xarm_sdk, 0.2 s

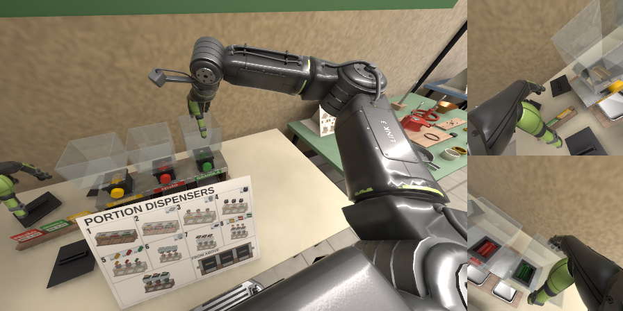R 539 -80 326, -6 6 -100, 100 5 -6, 96, tips 15 -14 121, 21 114 119, 4 112 123, -13 112 120, -28 104 102. L 500 383 250, -1 0 -100, -100 1 1, 96, tips 15 13 123, 24 -106 124, 6 -107 125, -10 -40 66, -22 -39 60. Base. Head -21 45. Camera 99 -28 613, 66 -26 -71, -37 -93 0
right.set_servo_cartesian([538.9, -79.7, 326.3, -176.8, -3.5, 92.4])
right.set_gripper_position(850)
right.move_thumb(15.5, -14.3, 121.2)
right.move_index(21.0, 114.2, 119.2)
right.move_middle(3.8, 112.0, 122.6)
right.move_ring(-12.7, 111.5, 119.6)
right.move_little(-27.9, 104.4, 102.1)
left.set_servo_cartesian([499.5, 382.8, 250.2, 179.7, 0.0, -90.5])
left.set_gripper_position(850)
left.move_thumb(15.1, 12.7, 122.8)
left.move_index(23.6, -106.2, 124.1)
left.move_middle(6.2, -106.6, 125.1)
left.move_ring(-10.2, -40.0, 66.3)
left.move_little(-21.7, -38.9, 60.1)
base.move(0.0, 0.0, 0.0)
head.move(-21.5, 44.8)

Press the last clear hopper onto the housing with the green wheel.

right.set_servo_cartesian([535.7, -77.1, 326.3, -177.9, -2.4, 92.4])
right.move_thumb(12.0, 3.0, 124.3)
right.move_index(21.8, 103.1, 123.1)
right.move_middle(4.6, 103.2, 124.2)
right.move_ring(-12.3, 101.6, 122.6)
right.move_little(-28.7, 106.6, 100.6)
left.set_servo_cartesian([499.5, 382.7, 250.3, 179.7, 0.0, -90.5])
left.move_thumb(14.9, 12.7, 123.0)
left.move_index(23.8, -105.4, 124.3)
left.move_middle(6.7, -106.2, 125.1)
left.move_ring(-10.3, -40.1, 66.2)
left.move_little(-21.1, -39.1, 60.2)
base.move(0.0, 0.1, 0.0)
